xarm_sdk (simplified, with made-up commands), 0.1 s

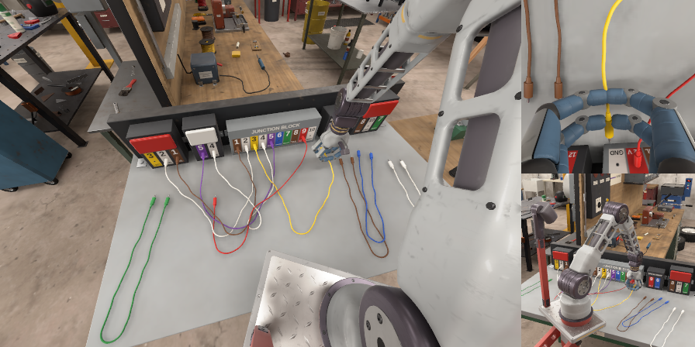R 759 85 48, 2 1 -100, -44 90 0, 0, tips 18 -6 129, 18 4 129, -18 11 129, -18 -10 129. Base. Head 16 55. Camera 243 210 594, 55 16 -82, 28 -96 0
arm.set_servo_cartesian([759.1, 85.0, 47.6, -179.9, 1.1, -153.6])
arm.set_gripper_position(0)
arm.move_thumb(18.0, -5.7, 128.8)
arm.move_index(18.4, 3.7, 128.7)
arm.move_middle(-18.4, 10.6, 128.9)
arm.move_ring(-18.4, -10.4, 128.7)
base.move(0.0, 0.0, 0.0)
head.move(16.2, 55.1)

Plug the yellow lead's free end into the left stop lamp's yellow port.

arm.set_servo_cartesian([757.7, 97.0, 94.6, -179.5, 0.9, -153.6])
arm.set_gripper_position(3)
arm.move_thumb(18.2, 10.5, 116.6)
arm.move_index(18.4, -20.5, 107.6)
arm.move_middle(-18.4, -15.4, 110.0)
arm.move_ring(-18.4, 14.8, 109.6)
base.move(0.1, 0.1, 0.0)
